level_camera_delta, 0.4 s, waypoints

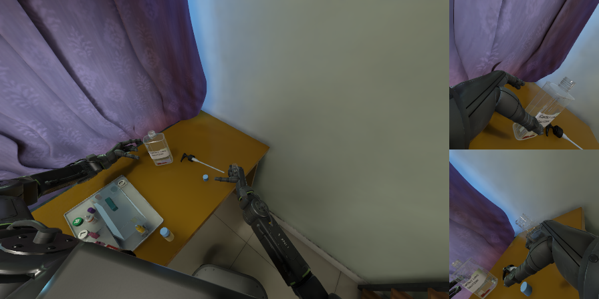R -5 528 362, -87 8 49, 48 -6 87, 29, tips 13 -12 103, 17 31 56, 5 30 55, -9 27 50, -20 33 46. L -382 528 466, 93 25 25, 24 7 -97, 81, tips 13 9 104, 19 -87 105, 4 -88 105, -11 -50 92, -21 -59 92. Base. Head 14 49. Camera 1398, 0 75 66, 100 0 0

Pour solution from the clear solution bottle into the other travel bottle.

R500500500500500500505t500500500i500504495m500506496r499504493l504500500 Lt500501499i500498500m501499500r503516464l503527461 B500500500 E499500
